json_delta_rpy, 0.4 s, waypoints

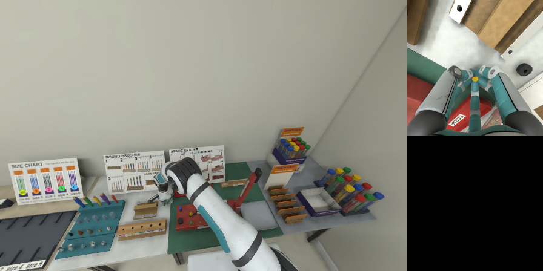R 549 375 15, 0 0 -100, 95 -30 0, 10, tips 0 -13 146, 13 -4 146, 8 11 146, -8 11 146, -12 -4 146. Base. Camera 30 180 956, 80 -9 -60, -11 -99 0

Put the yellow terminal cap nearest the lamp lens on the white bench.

{"arm": {"position": {"x": -0.2, "y": -0.1, "z": -1.2}, "rotation": {"roll": 0.1, "pitch": -0.1, "yaw": 0.0}, "grip": 0.11, "thumb": {"thumb_x": 0.0, "thumb_y": -4.9, "thumb_z": 0.3}, "index": {"index_x": 4.6, "index_y": -1.5, "index_z": 0.4}, "middle": {"middle_x": 2.8, "middle_y": 3.5, "middle_z": 0.3}, "ring": {"ring_x": -3.0, "ring_y": 3.5, "ring_z": 0.3}, "little": {"little_x": -4.8, "little_y": -1.5, "little_z": 0.4}}, "base": {"forward": -0.1, "left": 0.2, "turn_left": 0.0}}
